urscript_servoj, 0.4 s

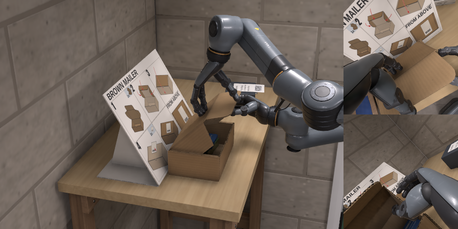R joints -6 18 -25 105 -76 -46 171, 589 -200 133, 96 29 -6, 29 -95 11, 28, tips 17 25 124, 26 69 125, 6 69 125, -15 69 121. L joints 78 12 -48 68 58 -101 50, 609 -84 201, -41 8 -91, -89 17 42, 89, tips 17 6 124, 28 -99 125, 6 -99 124, -17 -100 121. Torso joints 668. Base. Camera 598 1235 773, 10 -90 -42, -99 -10 -2
servoj([-0.1032, 0.3073, -0.4302, 1.8349, -1.3292, -0.8001, 2.9861]) # right
rq_move(181) # right
set_thumb([0.017, 0.025, 0.124]) # right
set_index([0.026, 0.069, 0.125]) # right
set_middle([0.006, 0.069, 0.125]) # right
set_ring([-0.015, 0.069, 0.121]) # right
servoj([1.3685, 0.2140, -0.8386, 1.1938, 1.0133, -1.7582, 0.8753]) # left
rq_move(19) # left
set_thumb([0.017, 0.006, 0.124]) # left
set_index([0.028, -0.099, 0.125]) # left
set_middle([0.006, -0.099, 0.124]) # left
set_ring([-0.017, -0.100, 0.121]) # left
set_torso([0.668])
set_base([0.000, 0.000, 0.0000])

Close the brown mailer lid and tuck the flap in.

servoj([-0.1297, 0.1939, -0.3336, 1.7910, -1.4579, -0.6565, 3.0094]) # right
rq_move(196) # right
set_thumb([0.017, 0.029, 0.123]) # right
set_index([0.025, 0.065, 0.124]) # right
set_middle([0.006, 0.065, 0.125]) # right
set_ring([-0.014, 0.065, 0.121]) # right
servoj([1.4434, 0.1968, -0.8972, 1.0698, 1.1118, -1.7184, 0.8313]) # left
rq_move(78) # left
set_thumb([0.017, -0.011, 0.125]) # left
set_index([0.028, -0.092, 0.127]) # left
set_middle([0.006, -0.095, 0.125]) # left
set_ring([-0.017, -0.095, 0.121]) # left
set_base([0.000, 0.000, -0.0002])
